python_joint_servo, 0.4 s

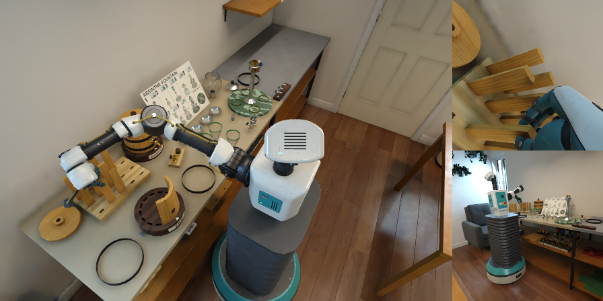R joints -9 113 70 -102 92 -115, 332 -657 966, -43 6 -90, -1 -100 -7, 9, tips 16 35 125, 21 59 125, 5 59 126, -10 40 66, -22 39 60. Torso joints 229. Base. Camera 608 90 1857, -59 -33 -74, -51 86 3
arm.servo_j([-0.155, 1.975, 1.221, -1.784, 1.611, -2.014])
arm.gripper.move(0.009)
arm.move_thumb(0.016, 0.035, 0.125)
arm.move_index(0.021, 0.059, 0.125)
arm.move_middle(0.005, 0.059, 0.126)
arm.move_ring(-0.010, 0.040, 0.066)
arm.move_little(-0.022, 0.039, 0.060)
torso.move(0.229)
base.move(0.000, 0.000, 0.000)

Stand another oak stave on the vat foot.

arm.servo_j([-0.112, 2.045, 1.190, -1.731, 1.685, -2.048])
arm.gripper.move(0.000)
arm.move_thumb(0.016, 0.046, 0.122)
arm.move_index(0.021, 0.053, 0.123)
arm.move_middle(0.004, 0.055, 0.124)
arm.move_little(-0.022, 0.039, 0.059)
